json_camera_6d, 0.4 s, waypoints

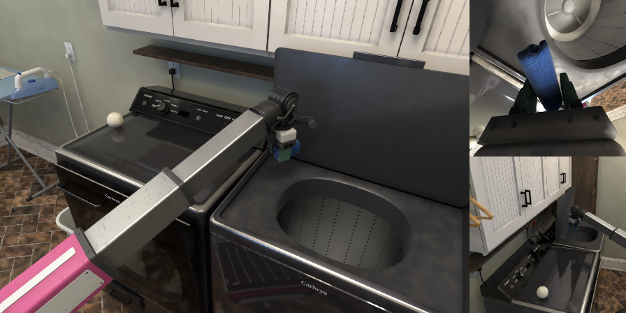R 147 -11 1028, 4 81 58, 39 53 -76, 41. Camera 1639, 1 -84 -55
{"arm": {"position": [0.147, -0.011, 1.028], "rotation": [0.922, -0.257, 0.290, 0.385, 0.526, -0.758], "gripper": 0.041}}

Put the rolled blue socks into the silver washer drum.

{"arm": {"position": [0.261, 0.051, 0.960], "rotation": [0.910, -0.258, 0.325, 0.413, 0.507, -0.756], "gripper": 0.033}}
